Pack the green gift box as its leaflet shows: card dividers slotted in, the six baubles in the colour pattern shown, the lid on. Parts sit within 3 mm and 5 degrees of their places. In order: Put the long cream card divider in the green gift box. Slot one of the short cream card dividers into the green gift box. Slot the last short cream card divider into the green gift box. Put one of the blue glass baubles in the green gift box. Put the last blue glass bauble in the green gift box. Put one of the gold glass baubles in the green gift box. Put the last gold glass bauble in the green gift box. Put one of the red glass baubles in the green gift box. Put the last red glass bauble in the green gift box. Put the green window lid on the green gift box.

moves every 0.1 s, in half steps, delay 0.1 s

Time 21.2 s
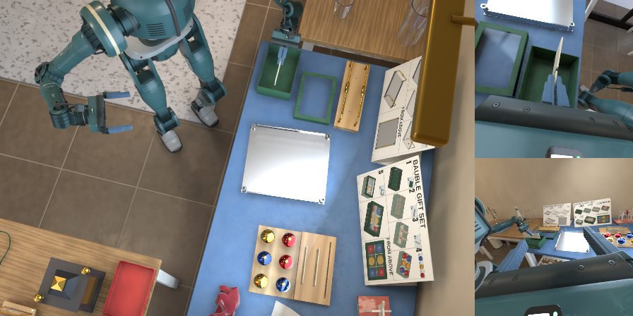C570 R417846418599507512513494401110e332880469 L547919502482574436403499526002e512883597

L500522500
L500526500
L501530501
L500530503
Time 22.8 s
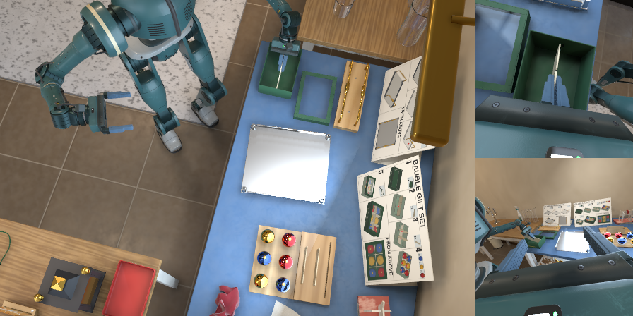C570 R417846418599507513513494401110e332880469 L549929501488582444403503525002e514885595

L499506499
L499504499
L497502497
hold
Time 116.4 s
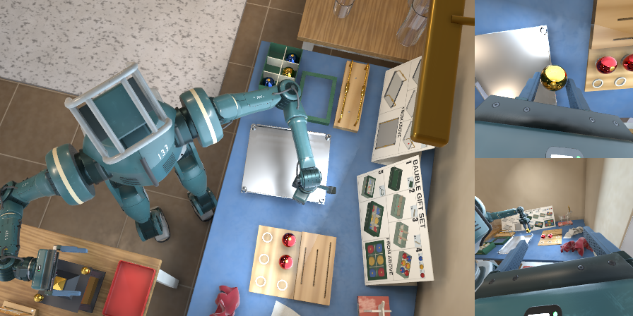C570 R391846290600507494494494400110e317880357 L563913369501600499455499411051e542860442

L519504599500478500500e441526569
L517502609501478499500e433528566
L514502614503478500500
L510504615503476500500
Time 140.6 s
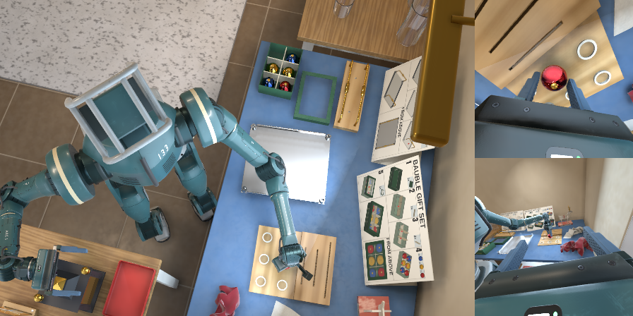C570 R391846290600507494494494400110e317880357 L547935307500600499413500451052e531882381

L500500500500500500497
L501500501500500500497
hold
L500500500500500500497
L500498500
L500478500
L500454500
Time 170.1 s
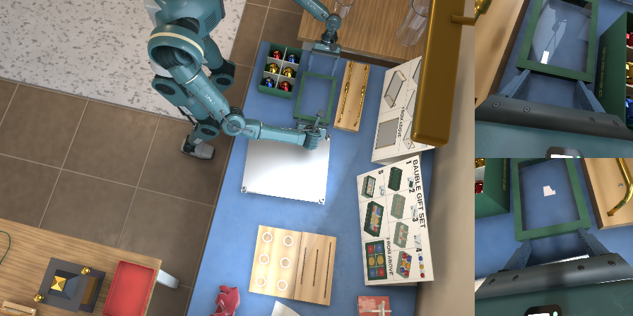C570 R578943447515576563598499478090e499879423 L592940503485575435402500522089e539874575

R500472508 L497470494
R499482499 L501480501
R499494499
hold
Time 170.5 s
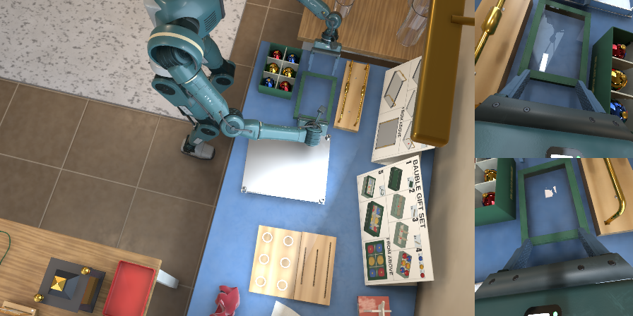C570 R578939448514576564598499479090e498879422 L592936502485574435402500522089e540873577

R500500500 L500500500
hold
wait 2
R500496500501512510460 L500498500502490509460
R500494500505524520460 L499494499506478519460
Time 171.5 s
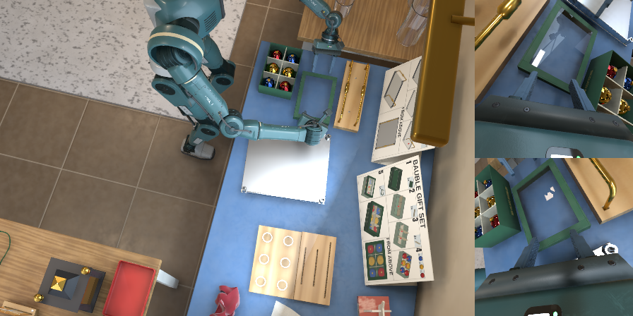C570 R578937449514576564582527450052e498879421 L592933502486575435404473490054e540872579

R499494501506546540500 L499494499509454537500
R499496501506546540500e497506503 L500494497509454537500
R501496501508546539500 L500496497509454537500
R500498503508546539500 L499498499509454537500
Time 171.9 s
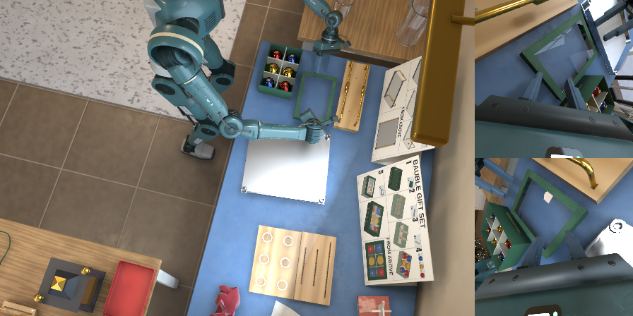C570 R578935449514576563549550428044e497880421 L592932501487576436424450457045e541871580

R500500503508546539500 L499500499511456539500
R499502501508544539500 L500502497511456539500
R499504501508544539500 L500504497509456537500
R501504501508542536500 L499504499510458534500
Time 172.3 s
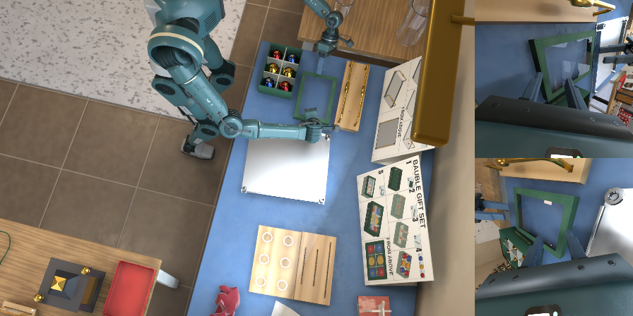C570 R578936450514577563507562422044e497880421 L592933501486576437459437434045e541870579

R500504503507534529500 L499504499509466527500
R501502501505524520500 L499504499506476519500
R500502500501512510500 L500502500502488509500
R500502500500504503500 L500500500500496503500
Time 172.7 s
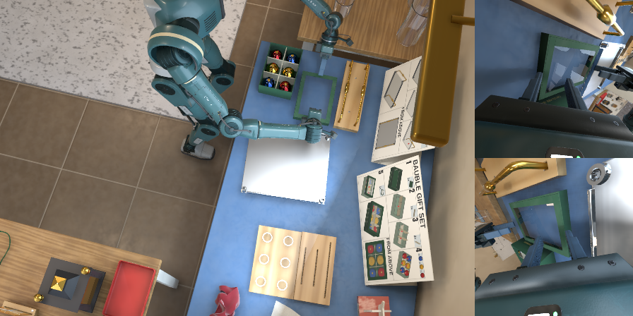C570 R578936450514576563482564426044e497880421 L591933500486577438482436425045e541870578

hold
R500500500
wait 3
R501512501 L499512499
R500522503497500500500 L497522497497500500500
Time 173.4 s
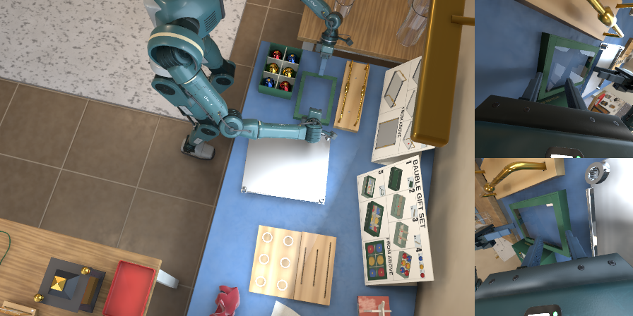C570 R578937450514577563482564426044e498880422 L591933501486577437483436425045e541870578

R501526504 L497526497
R501524504 L499522496
R501516504 L499516496
R501510504 L499510496
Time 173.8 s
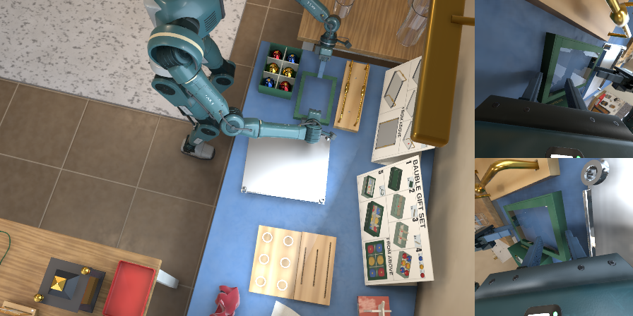C570 R578942451514577562482563425044e498881424 L591939500486576436483435426045e540872575

R503504506 L499504493
R502500509 L498502491
R502500509 L498500491
R501500510 L498500491
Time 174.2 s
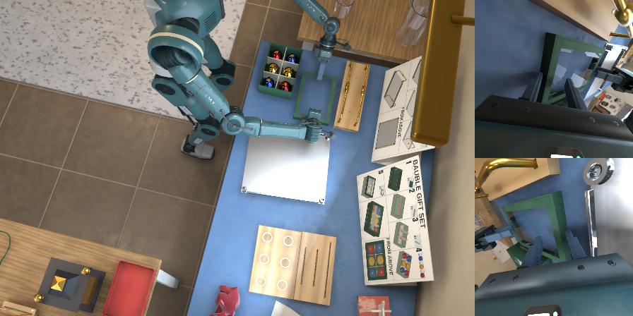C570 R579943452514578562482563425045e499881425 L591939499486576436483435426045e540873574

R502500514 L496500487
R503500516 L495500483
R503500516
hold
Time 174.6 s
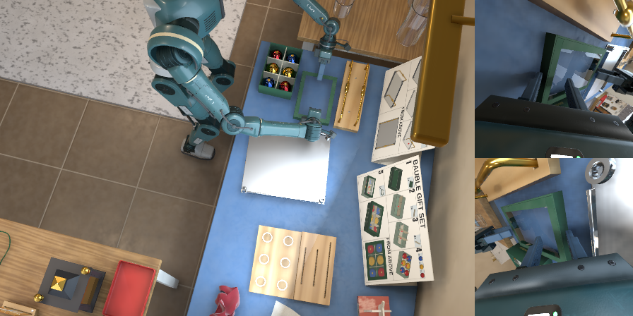C570 R579943452514579560481562424046e499881425 L591940498487577438483436425046e540872573

hold
L495498486
R503494516 L495492486
R502488514 L494486484
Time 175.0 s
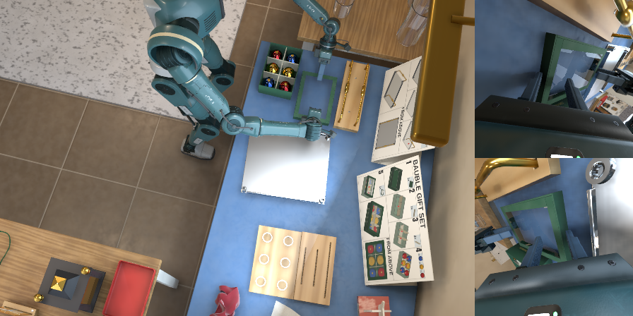C570 R579942452514579560481562424046e499881424 L591939498487577438483437425047e540872574

R502478514 L495478483
R501474516 L495472486
R501470516 L495468486
R501470516 L495468486
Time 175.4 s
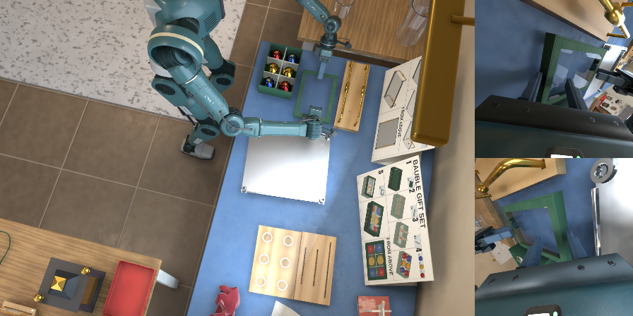C570 R579938452514579560481562423046e498880422 L591935498487577438483437425047e541871577

R502478514 L495478486
L494488484
L494494484
hold
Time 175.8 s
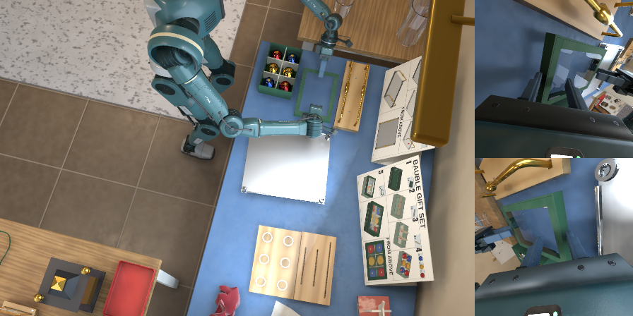C570 R579935452514579560481562424046e497880421 L591932498487577438483437425047e542870578

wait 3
R502474514 L495472486
R502448514 L495446486
R499430514e495494488 L495428486
R493428517504498499500 L491426490
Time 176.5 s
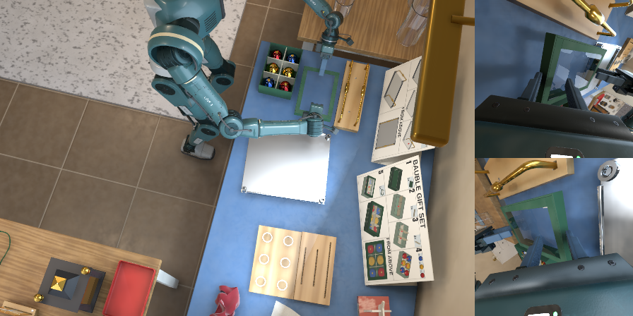C570 R579929452514579560481562424046e496878419 L591926498487577438483437425047e543866582

R477438531 L474436504
R458454546504500499500 L454452520496502501500
R442476558 L439472531
R433492563507500499500 L432488538496504501500
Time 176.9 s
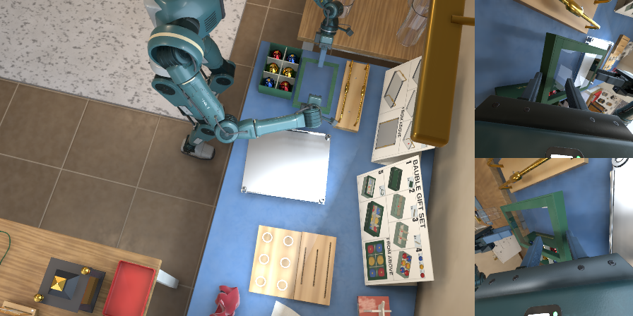C570 R573917458515579560481561423046e490880414 L585914503487578438482437425047e542863595

R430500566507500499500 L429498540
R431500567 L429498540
R431500567507500499500 L429498540497504503500
R430500566e452524503 L429496540
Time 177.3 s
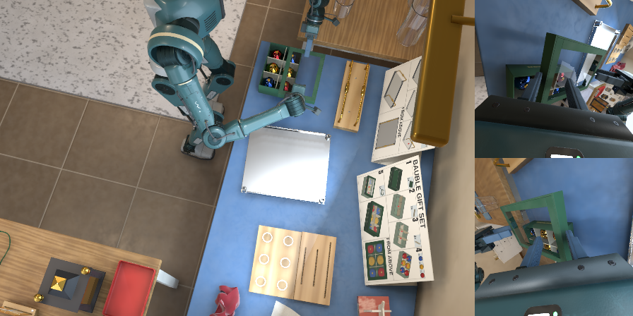C570 R558917469516578560480562424046e479884411 L571914514486578439481437424047e535863610

R432502564506502500500 L429498540
R435502562 L433500539494502503500
R452514549 L451512526
R473522533 L468520510496502501500
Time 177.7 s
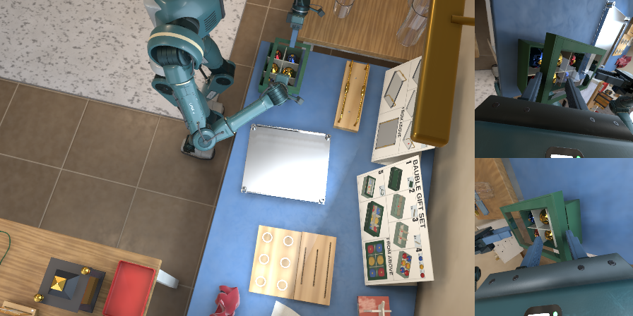C570 R544918480517578560479562425046e470887412 L558915525485578439480437425046e527861622

R488516522 L483516499
R495504515506500497500
hold
L495498488
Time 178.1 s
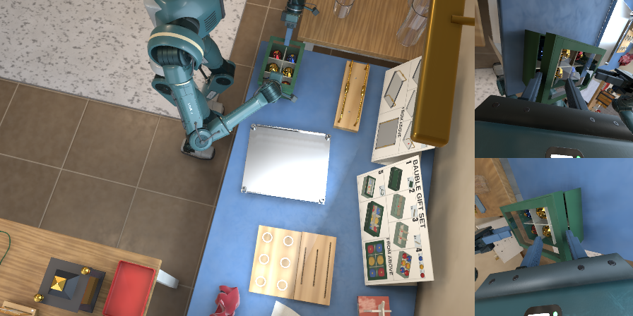C570 R542921482517578560479563425046e468888412 L556918527485578440480438425046e526861623

R502498511
hold
hold
hold
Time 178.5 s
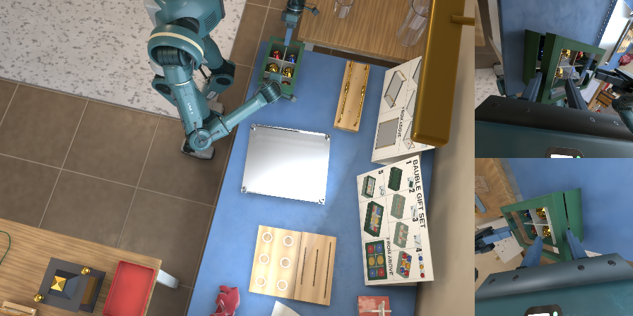C570 R542921482517578560479563425046e468888412 L556918527485578440480438424046e526861623

R501504513504498499500 L496506490
R502510514503498500500 L496516490494500503500
R502514514 L495518491491500502500
R504512513503498500500 L495516491
L496508490
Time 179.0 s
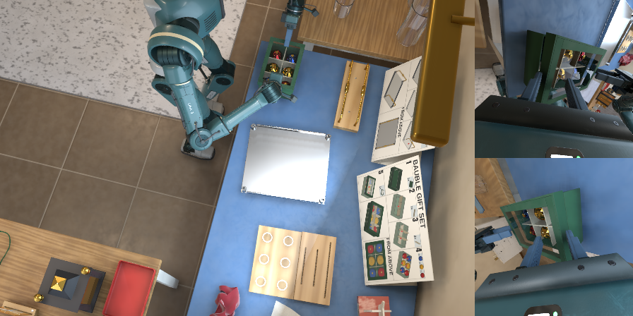C570 R542924482516579560479562424046e469889413 L556921527484577438480436425046e525863623

R502500511
hold
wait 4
R499502511504500499500 L495500488
R499506511 L495504488
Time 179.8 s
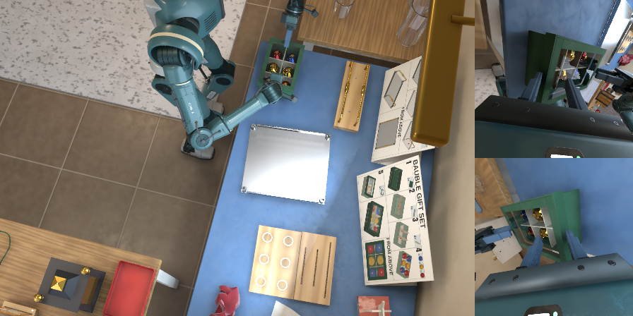C570 R543925482516579560479562424046e469889413 L556922527485577438480436426046e525863623

R499508511 L495508488
R501510513 L495512488
R501514513 L495514488
R501516513 L495516488
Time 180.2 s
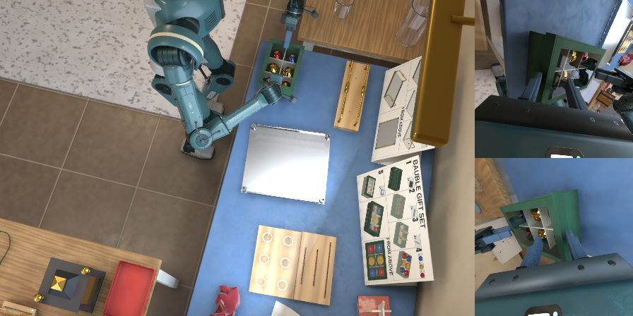C570 R543927482516579559479561424046e469889414 L556924527485577438480436426047e524864622

R499514511 L495516488
R501512513 L495514488
R501512513 L495512488
R501510513 L495510488
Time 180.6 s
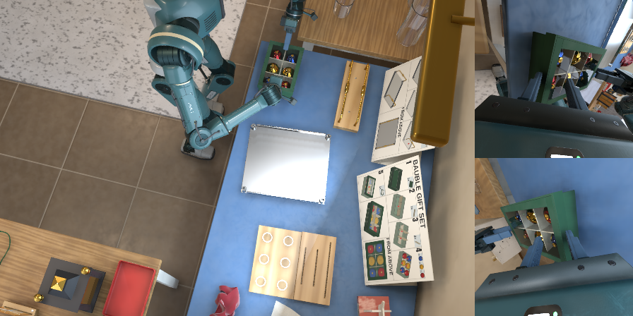C570 R543931482516579559479561424046e468890415 L556928527485577438480436426047e524866621

hold
R499504511
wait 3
L495502488
R500502508 L498502491
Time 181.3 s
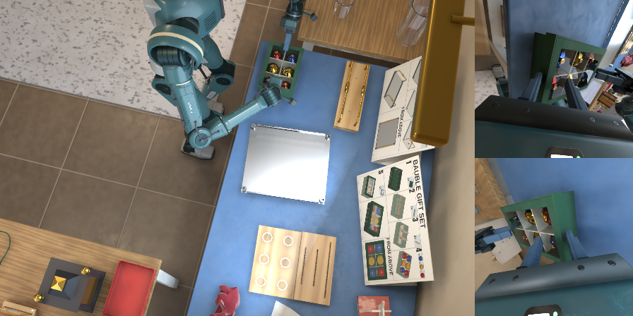C570 R543931482516579559479562424046e468890415 L556928527485577438480436426046e524866621

R500502506 L497502494
R500504503 L499502496
R500504500 L500502497
R499502499 L500502500
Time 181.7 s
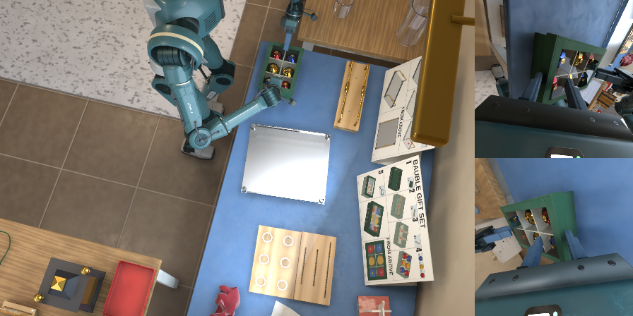C570 R542932482516578560479562425045e468890414 L556929528484576437480435426045e524866621

R499500496 L500500503
R497500494 L503500506
R498500491 L504500510
R496498490 L504498510
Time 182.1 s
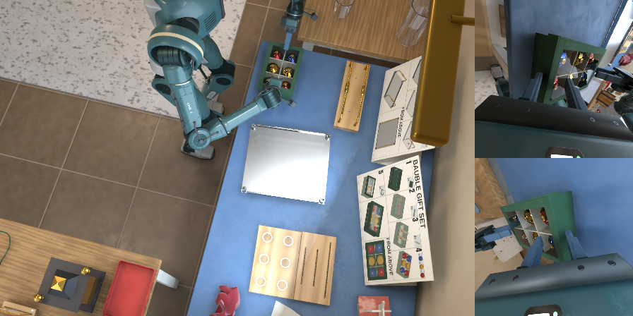C570 R542932481516578561479563425044e467890414 L556929529484576437480435427045e523866622

R496488490 L504488510
R498474489 L504474510
R496460487 L502460511
R494450487500500500540 L502450514500500500540
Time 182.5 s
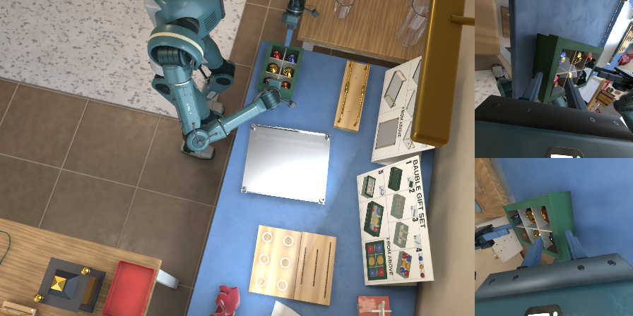C570 R541927478516578561479563425044e466888411 L557924531484576437480435427045e523863624

R489444485500500500540 L499442517500500500540
R485440484500500500540 L495438518500500500540
R481440485500500500540 L492438521499502501540
R479442486500500500540 L492440521499502501540
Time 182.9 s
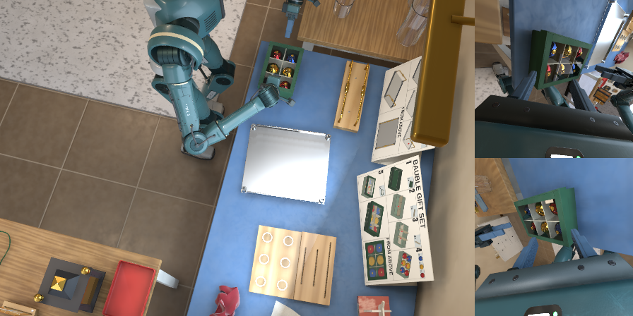C570 R538914475517578561479563425075e465883406 L556911535484576437480435427075e521857630

R481446488500498500535 L492446518500500500535
R484452488 L492452515
R488464492 L494464511
R492478494 L495476507
